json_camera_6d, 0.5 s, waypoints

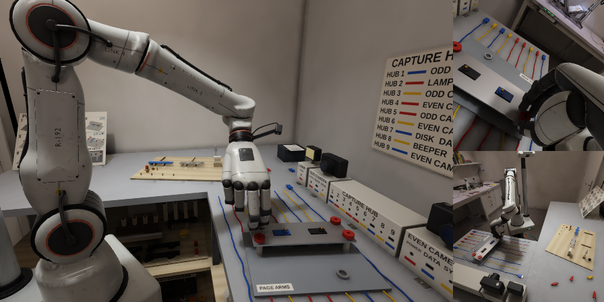R 72 170 553, 4 96 27, 7 26 -96, 14, tips 21 49 177, 34 85 178, 8 84 178, -14 61 79, -31 60 72. Base. Camera 380, 0 -96 -27
{"arm": {"position": [0.072, 0.170, 0.553], "rotation": [0.997, -0.051, 0.054, 0.065, 0.265, -0.962], "gripper": 0.014, "thumb": [0.021, 0.049, 0.177], "index": [0.034, 0.085, 0.178], "middle": [0.008, 0.084, 0.178], "ring": [-0.014, 0.061, 0.079], "little": [-0.031, 0.060, 0.072]}, "base": [0.000, 0.000, 0.000]}

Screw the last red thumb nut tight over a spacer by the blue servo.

{"arm": {"position": [0.072, 0.172, 0.554], "rotation": [0.998, -0.047, 0.039, 0.050, 0.267, -0.962], "gripper": 0.020, "thumb": [0.020, 0.046, 0.177], "index": [0.034, 0.088, 0.178], "middle": [0.008, 0.087, 0.177], "ring": [-0.014, 0.061, 0.079], "little": [-0.031, 0.060, 0.072]}, "base": [0.000, 0.000, 0.000]}
